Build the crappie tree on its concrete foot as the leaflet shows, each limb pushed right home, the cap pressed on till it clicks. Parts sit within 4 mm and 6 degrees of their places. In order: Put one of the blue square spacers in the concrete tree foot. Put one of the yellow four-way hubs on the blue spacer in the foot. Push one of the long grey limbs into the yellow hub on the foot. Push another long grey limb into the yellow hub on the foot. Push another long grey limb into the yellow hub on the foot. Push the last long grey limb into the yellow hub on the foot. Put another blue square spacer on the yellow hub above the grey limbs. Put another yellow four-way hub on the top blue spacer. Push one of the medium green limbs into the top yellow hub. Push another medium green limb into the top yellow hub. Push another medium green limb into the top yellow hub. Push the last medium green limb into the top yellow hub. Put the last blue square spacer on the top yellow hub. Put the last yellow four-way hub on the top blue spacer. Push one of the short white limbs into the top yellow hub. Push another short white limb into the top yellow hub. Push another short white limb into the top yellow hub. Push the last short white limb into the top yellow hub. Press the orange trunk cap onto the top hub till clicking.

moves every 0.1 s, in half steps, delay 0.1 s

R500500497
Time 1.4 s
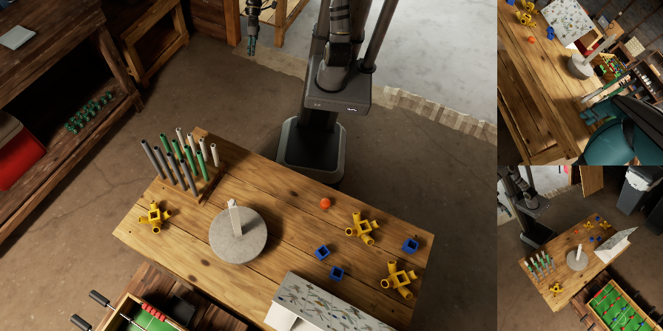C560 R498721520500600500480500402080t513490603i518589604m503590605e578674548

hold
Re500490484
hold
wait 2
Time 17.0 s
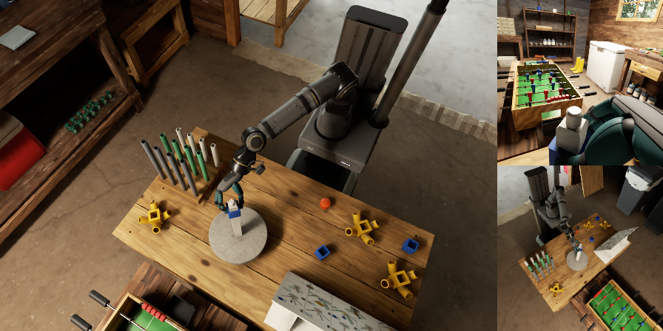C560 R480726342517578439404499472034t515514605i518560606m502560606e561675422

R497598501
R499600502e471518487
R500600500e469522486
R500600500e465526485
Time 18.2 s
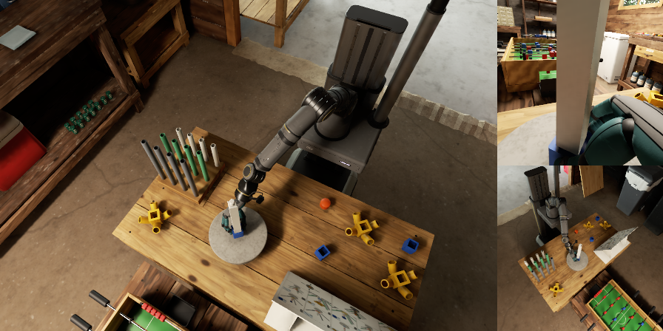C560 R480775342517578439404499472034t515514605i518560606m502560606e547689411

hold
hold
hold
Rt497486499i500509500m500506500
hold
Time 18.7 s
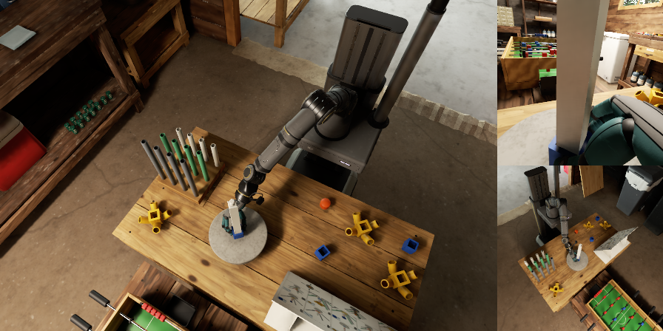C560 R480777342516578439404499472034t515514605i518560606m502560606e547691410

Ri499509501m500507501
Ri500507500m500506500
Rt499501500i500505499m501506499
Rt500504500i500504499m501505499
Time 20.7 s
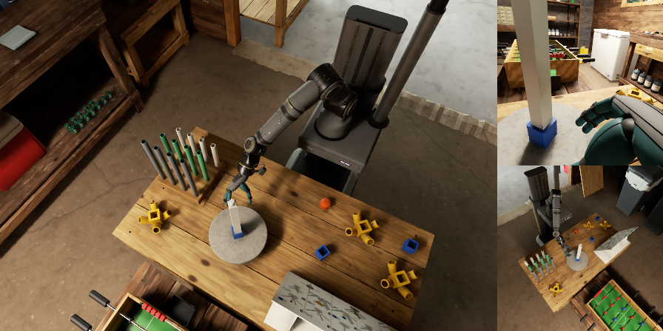C560 R484765362522577440405502468055t513505604i518573605m503573605e553677425

R626492487523494503500
R627494474522496505500
R624498465520498504500
R620500460518498504500
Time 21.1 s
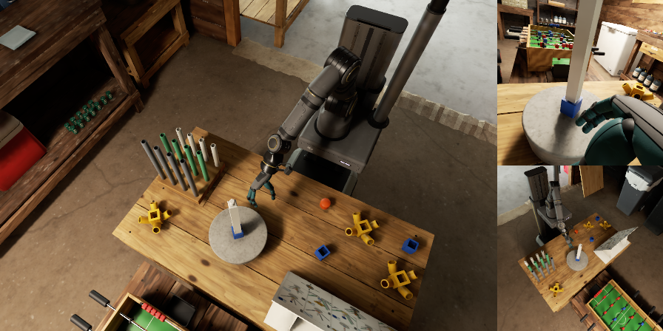C560 R508763363523585453407505465055t512505604i518573605m504573605e565669433

R608502462515498505500e541494505
R597504463512498503500e536498498
R589504465509500504500
R594506460509500504500
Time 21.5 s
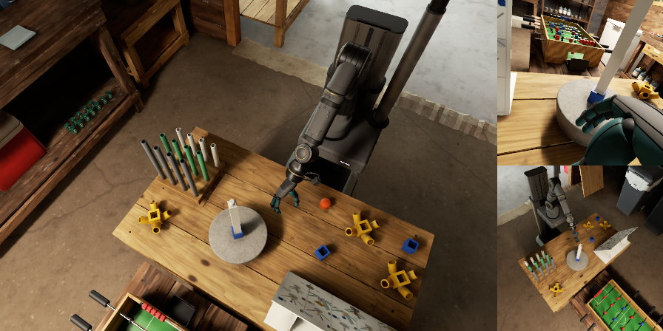C560 R526763357521590461407506465055t512505604i518573605m504573605e573668435

R605506454509500504500
R612508448507502503500
R614510447506502502500
R613510445504502502500
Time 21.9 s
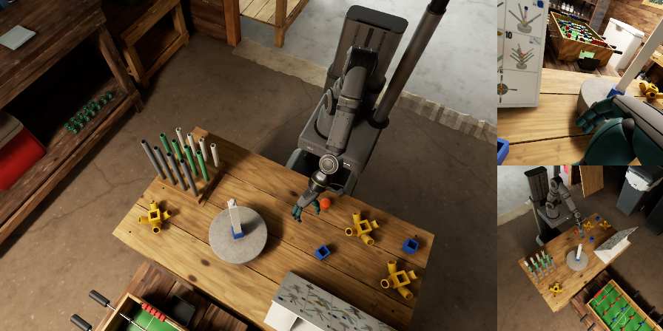C560 R546764349518593467406506465055t512505604i518573605m504573605e577668432

R613510445504502502500
R613512445501502503500
R613514445
R612514444497502501500
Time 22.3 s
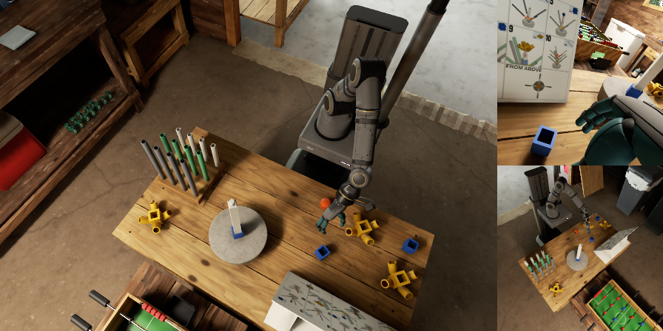C560 R567766339516594469406505467055t512505604i518573605m504573605e582672424

R612516444496502500500e548536449
R610516443493504501500e554542451
R610518443493504501500e552548451
R610518443491504500500e548554451
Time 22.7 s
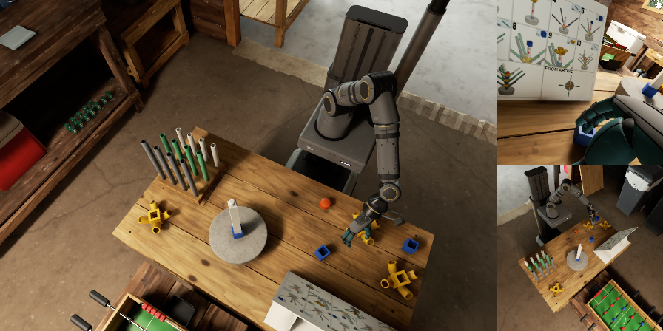C560 R584769329515593467405504468055t512505604i518573605m504573605e590678415

R607520444489504500500
R604520447487504499500
R596520450486502498500
R581518459487502499500
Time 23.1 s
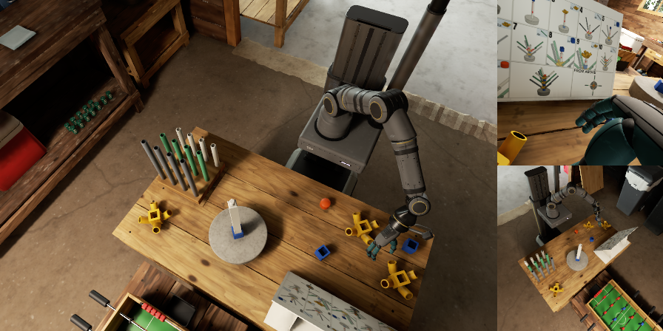C560 R604772318513592462404502471055t512505604i518573605m504573605e599688406

R559514469489502500500
R534506482
hold
hold
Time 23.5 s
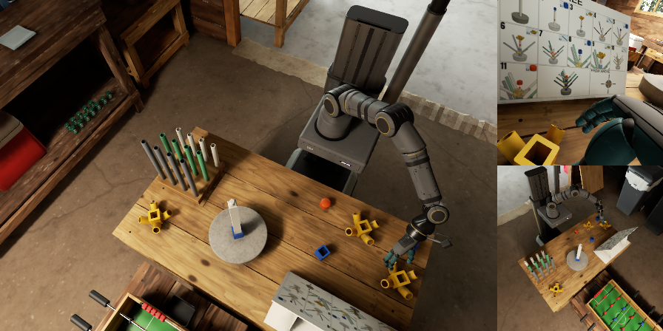C560 R619776311512589456404500473055t512505604i518573605m504573605e605697402

R499498502498500499500
hold
hold
R501518492
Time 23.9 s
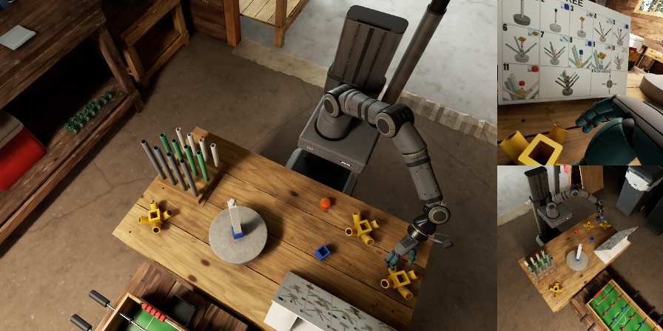C560 R619776311512588455404500473055t512505604i518573605m504573605e605698402

R505536483501498498500
R508548477
R508548477
R505546478498500499500
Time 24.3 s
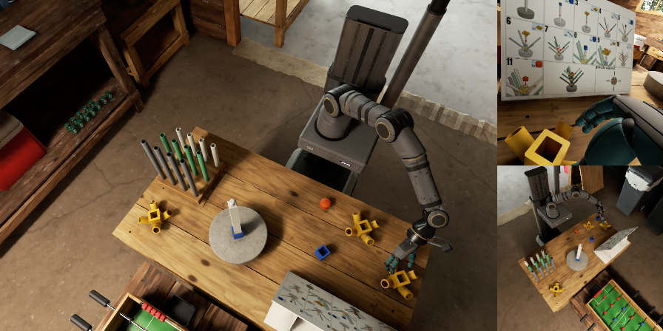C560 R620781308513588455404500472055t512505604i518573605m504573605e606702399

R504540480
R501526487
R501512494
hold
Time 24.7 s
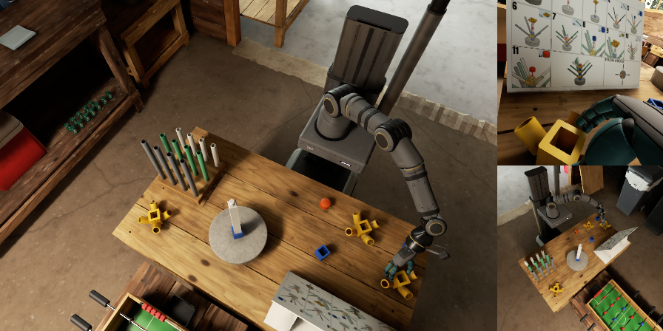C560 R621788305513588455404500472055t512505604i518573605m504573605e607710396

hold
hold
Rt501512500i500491500m500492500
hold
Ri500492500m500492500
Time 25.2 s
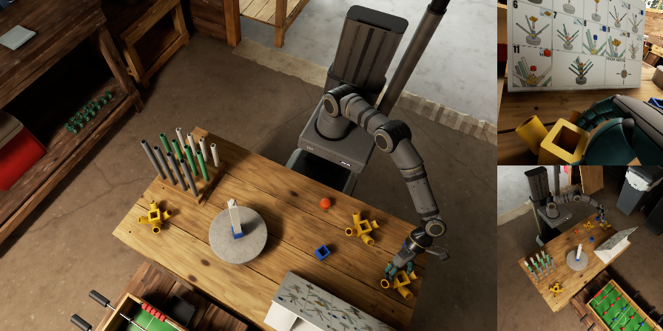C560 R621788304513588455404500472046t513510604i518569605m504570605e607711396

Rt501508500i500493500m500493500
Rt502511500i500493500m500493500
Rt502512499m500492499
Rt501512499
